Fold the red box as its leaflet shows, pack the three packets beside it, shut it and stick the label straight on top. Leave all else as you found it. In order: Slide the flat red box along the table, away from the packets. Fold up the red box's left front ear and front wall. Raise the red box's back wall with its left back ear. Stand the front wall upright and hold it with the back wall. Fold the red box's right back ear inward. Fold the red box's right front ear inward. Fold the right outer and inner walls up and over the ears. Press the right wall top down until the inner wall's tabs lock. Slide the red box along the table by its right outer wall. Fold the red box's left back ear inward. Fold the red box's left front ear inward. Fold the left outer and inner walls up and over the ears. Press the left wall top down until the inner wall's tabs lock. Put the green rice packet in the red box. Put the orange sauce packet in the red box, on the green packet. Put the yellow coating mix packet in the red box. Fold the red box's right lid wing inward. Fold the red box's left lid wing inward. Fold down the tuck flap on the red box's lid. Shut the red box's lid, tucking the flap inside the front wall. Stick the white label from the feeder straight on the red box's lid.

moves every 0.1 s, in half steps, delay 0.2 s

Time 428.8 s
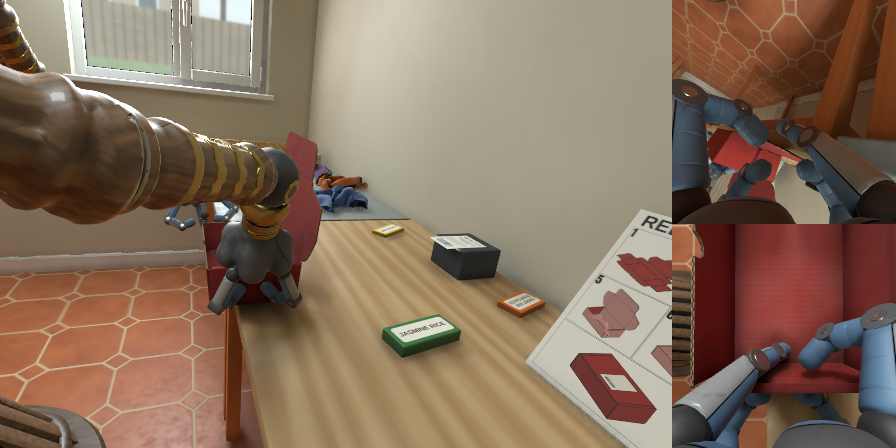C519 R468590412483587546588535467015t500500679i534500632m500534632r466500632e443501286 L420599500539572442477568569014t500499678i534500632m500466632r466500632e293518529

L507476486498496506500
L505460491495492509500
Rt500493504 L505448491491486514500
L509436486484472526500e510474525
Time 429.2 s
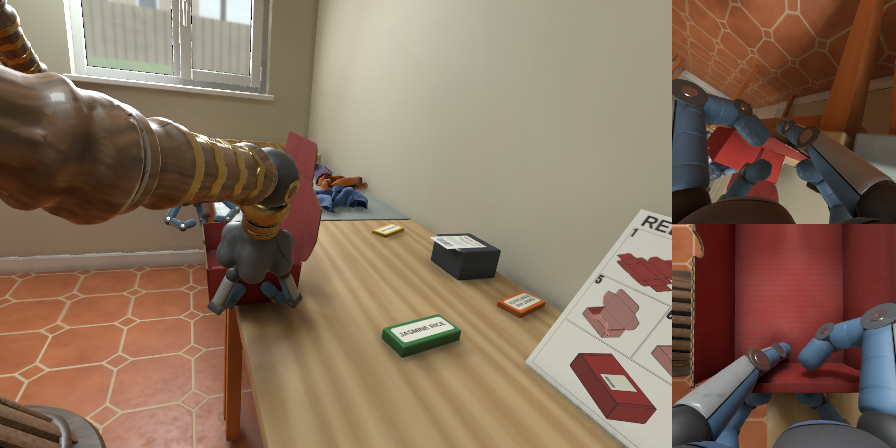C519 R468590412483587546588535467015t500500679i534500632m500534632r466500632e443501286 L422595496538572442474568568014t500500678i534500632m500466632r466500632e294517531

L515428482477460541500e521470531
L519432477471456545500e527476526
L520440473468454544500e528486516
L523448470466452541500t500499500e525496509
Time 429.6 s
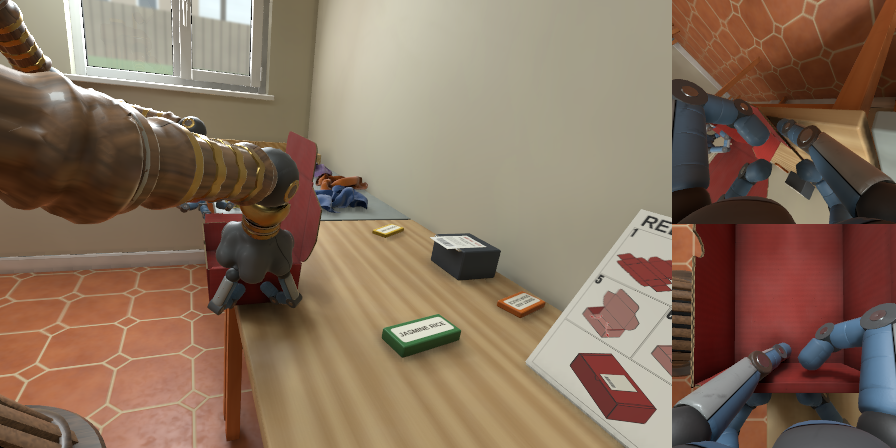C519 R468590412483587546588534467014t500500679i534500632m500534632r466500632e443501286 L424581493535573442443566548015t500501679i534500632m500466632r466500632e297511537

L524454468464454540500e522502504
L525460466463454540500e523508500
L527466467463456540500e524514493
L527478465460460541500t500499499e526532480
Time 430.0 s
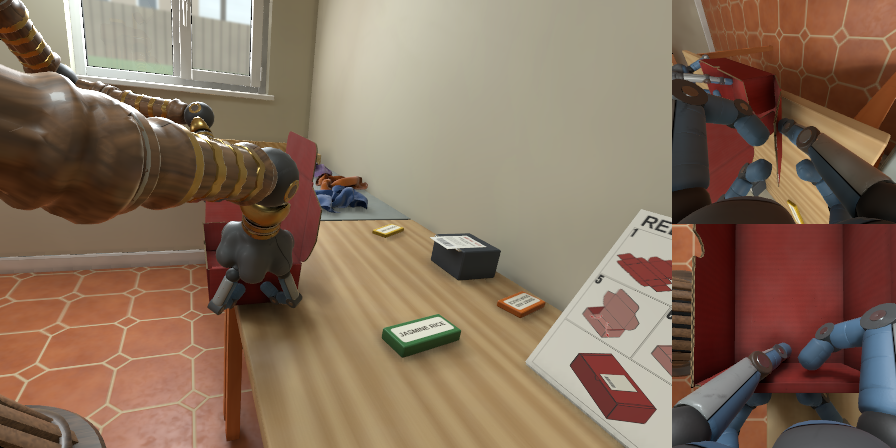C519 R468590412483587546588534467014t500500679i534500632m500534632r466500632e443501286 L429570487534568436413550506016t500501680i534500632m500466632r466500632e302511538

L529488466456462542500
L531494466456462542500
L529494466456464542500t500499499
L529496466455464543500
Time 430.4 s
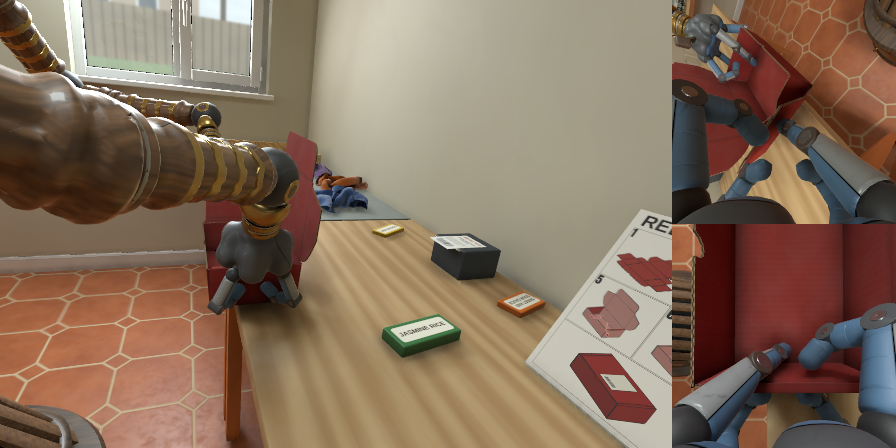C519 R468590412483587546588534467014t500500679i534500632m500534632r466500632e443501286 L436565479535558426407515467015t500500679i534500632m500466632r466500632e308517534

L532500465457468544500e529522483
L535512466456476546500e548518485
L537522467455484550500e565520483
L534526463462488542500e560520479
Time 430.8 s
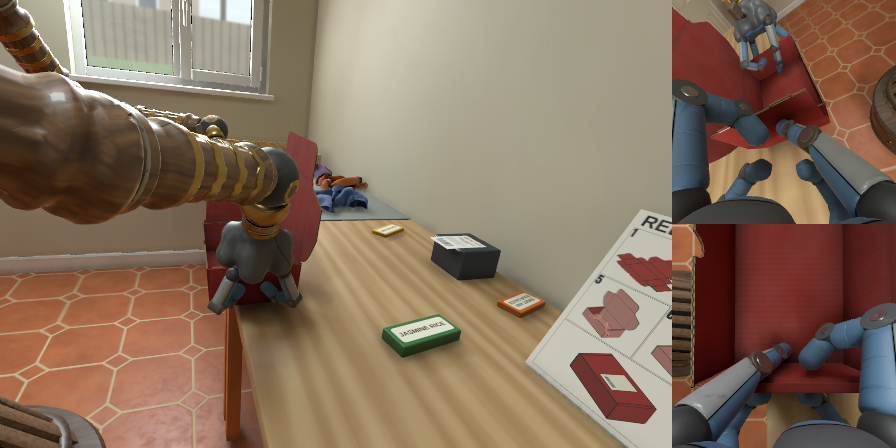C519 R468590412483587546588534467014t500500679i534500632m500534632r466500632e443501286 L443565472537544418421469447014t500499678i534500632m500466632r466500632e315522530

L528522463474490531500
L520520462494492523500t500501501
Rt500492504 L515522457514496515500t500501501
L511528464534498516500
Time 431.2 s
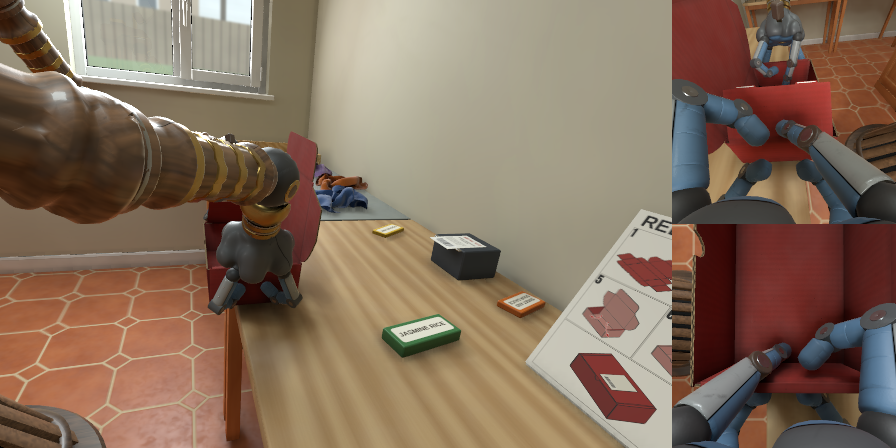C519 R468590412483587545588534467014t500501679i534500632m500534632r466500632e443501286 L450570463533534412441434453013t500498677i534500632m500466632r466500632e325524527

Rt500491504 L508534477553500519500t500502501e557416567
L504536489555500517500e572404566
L499542496551500518500e577414546
L498542499543500515500t500499500e577430527
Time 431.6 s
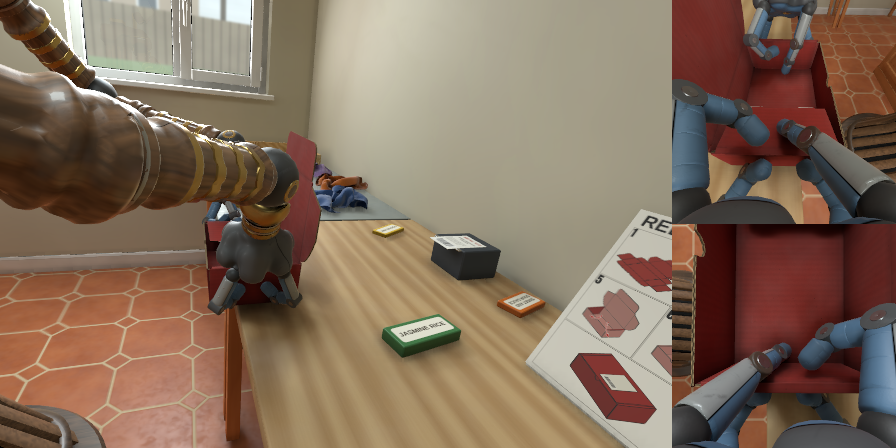C519 R468590412483587546588534467014t500500679i534500632m500534632r466500632e443501286 L452578458526564428450445433016t500502679i534500632m500466632r466500632e337509538

L497538503540500512500
L496528505543500515500t500497499
L496514505551500518500
L495504507560502521500t500498499
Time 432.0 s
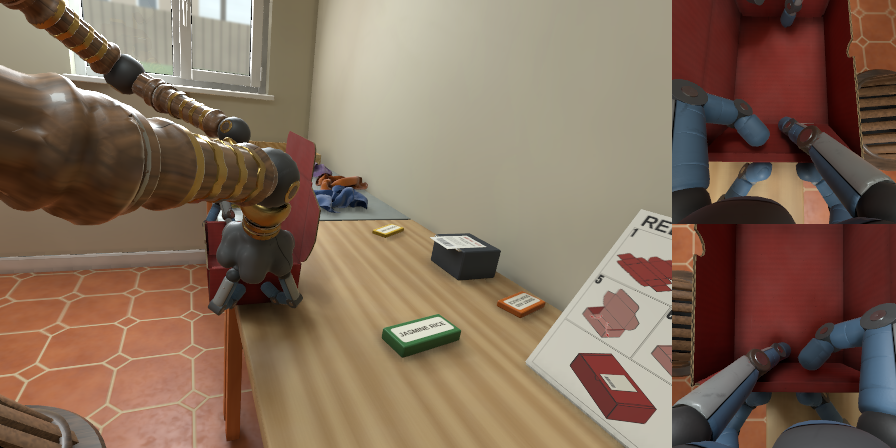C519 R469590412483587546588535467015t500499679i534500632m500534632r466500632e443501286 L452586459519584449455461420017t500503680i534500632m500466632r466500632e353495543

Rt500493504 L492502512567500526500t500494497e647422456
L490502516569500526500t500490495e645444432
Rt500494503 L490504518569502526500t500486493m503503498r504503498e617496414
L492508512539500516500t500485492m504504497r504503497e553526445
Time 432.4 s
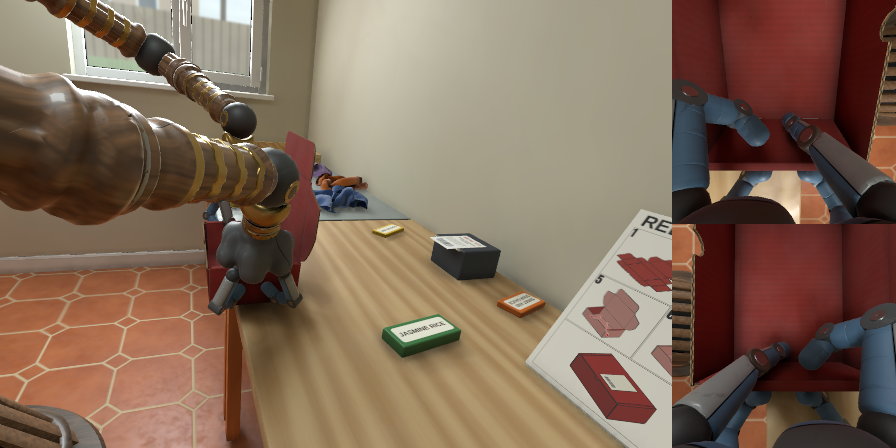C519 R469590412483587546588535467016t500499680i534500632m500534632r466500632e443501286 L451587462502600495459497409028t500511684i534500632m497463634r462498635e381480535

L495510502498500499500t500485492m503504497r504503497
Rt500495502 L496510499472502490500m503504497r505503497
L499510497462502487500t500484491
Rt500495502 L501508496474500491500t500485491
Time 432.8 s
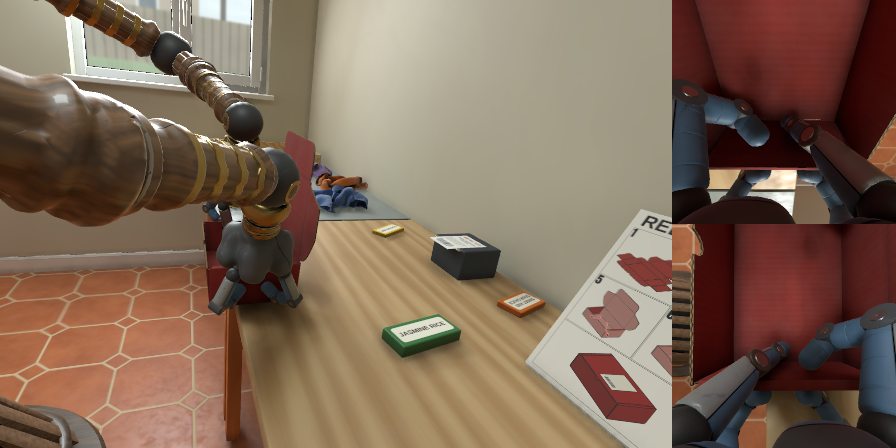C519 R469590412483587546588535467016t500498679i534500632m500534632r466500632e443501286 L450588464499600504459503409022t500506682i534500632m500464632r465499632e379486533

Rt500495503 Lr502502500
Rt500496503 L501502496498500499500r501502501
Rt500496502 Lt500490494m501501501
Rt500496502 L501500498498500499500r500502502
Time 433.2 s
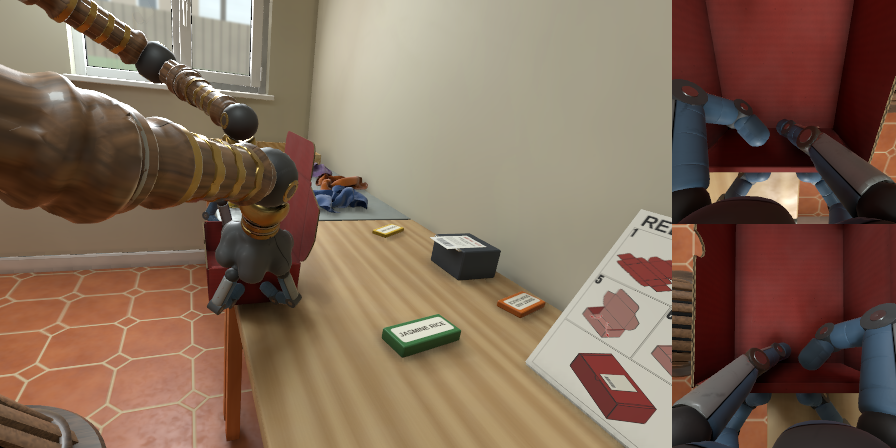C519 R468590412483587546588535467015t500500679i534500632m500534632r466500632e443501286 L450589463504599488458491410013t500499678i534500632m501467630r467500630e372490536

L501490498479500493500r500502503e460512518
L501478498457500483500m500500502e410532532
L500466500457500483500t500493496r499501502e408532527
L499458502470500487500t500497498m499499501e439518517
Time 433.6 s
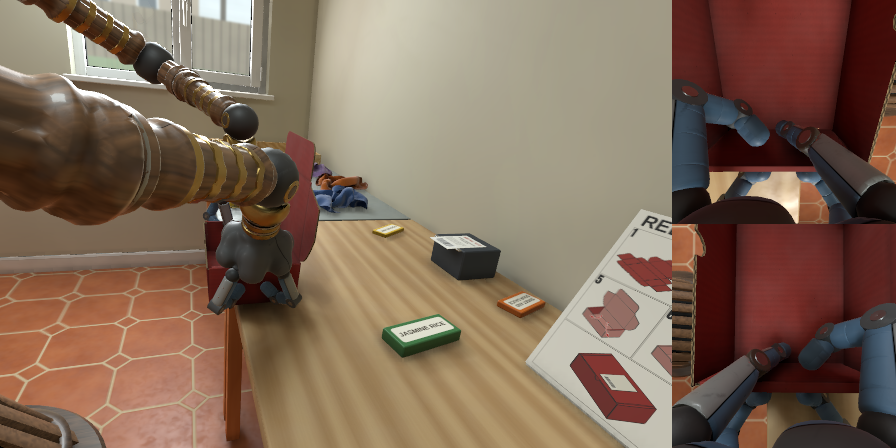C519 R468590412483587546588535467015t500499679i534500632m500534632r466500632e443501286 L451587462510596472457479412007t500494675i534500632m501467631r467501632e362493540

L501462498494500498500t500498499r499499500e493490508
L500472494518500509500m499499500e547464500
Rt500496502 L501484490537502515500t500499500r499499499e595446483
L504496489551502518500e621456458
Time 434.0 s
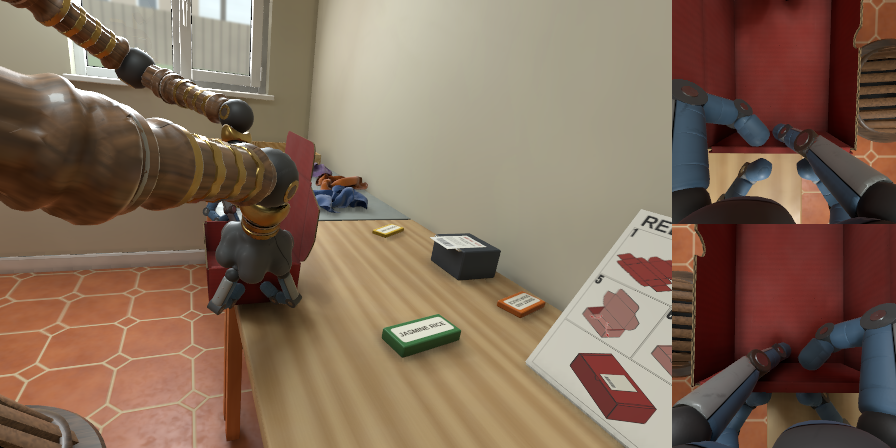C519 R468590412483587546588535467015t500500679i534500632m500534632r466500632e443501286 L451580461513592464456473414006t500492674i534500632m501466632r466501633e359491542

L504506489558500521500
Rt500497502 L501512490558500521500t500506503
L500516494551500518500t500507503
L499516497541500515500t500507503
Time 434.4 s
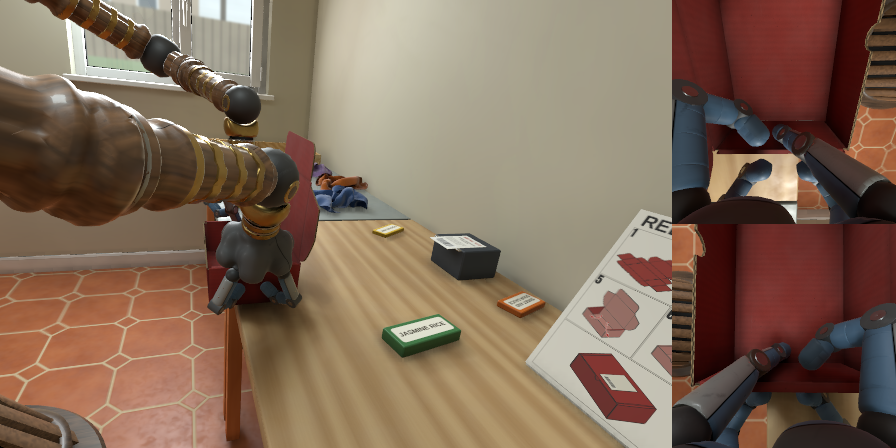C519 R468590412483587546588535467015t500499679i534500632m500534632r466500632e443501286 L452580461497600507458505410007t500493675i534500632m500466632r465501632e386482530

L498516499530500511500t500504502
L497518503519500507500e538498458
L497516503511500504500
L497514501
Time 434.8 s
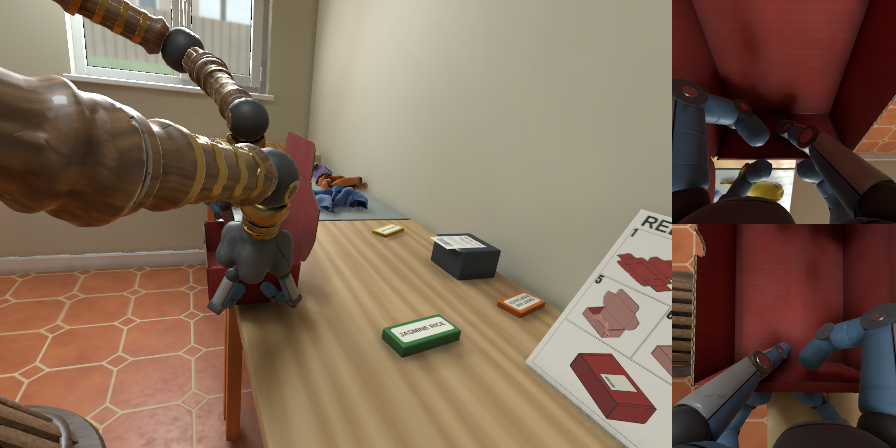C519 R468590412483587546588535467014t500500679i534500632m500534632r466500632e443501286 L451584461489595530457523413015t500500679i534500632m500466632r465501632e399481518

L497516503
L497520503500500500500r501499502
L495524502
L495526502499502502500m501500503r502500502
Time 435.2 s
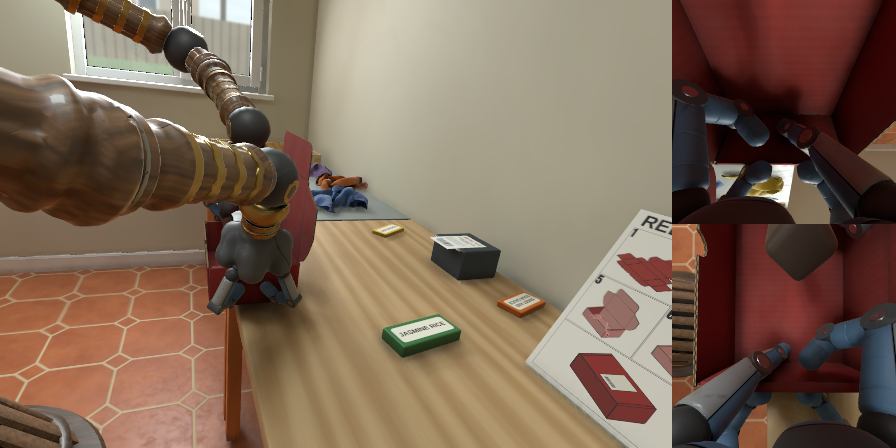C519 R468590412483587546588534467014t500500679i534500632m500534632r466500632e443501286 L451585462488593534457526413015t500500679i534500632m500466630r464500629e401481515

L497528503r503500503
Lm501501503r503500503
Lr503500505
Lm502502504r504500505
